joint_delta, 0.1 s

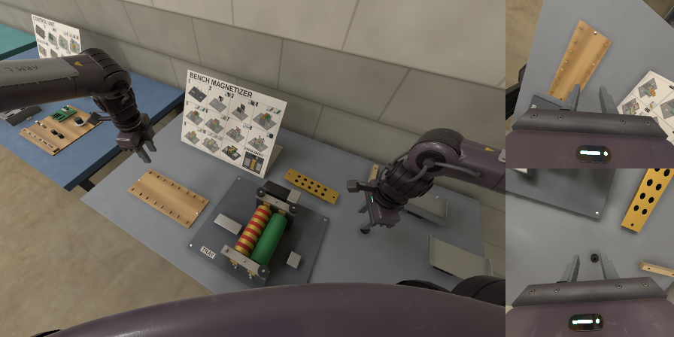R joints 112 87 -131 125 -73 -10 51, 324 -357 940, 0 1 -100, 97 -26 0, 39. L joints 111 30 -133 74 -63 26 -148, 588 267 1003, 0 0 -100, 98 -19 0, 36. Torso joints 806. Base. Camera 128 -10 1508, 58 -7 -81, -12 -99 0

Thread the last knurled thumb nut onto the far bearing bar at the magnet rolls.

R470525488450539482332500 L499499499499501500499500 B500500500
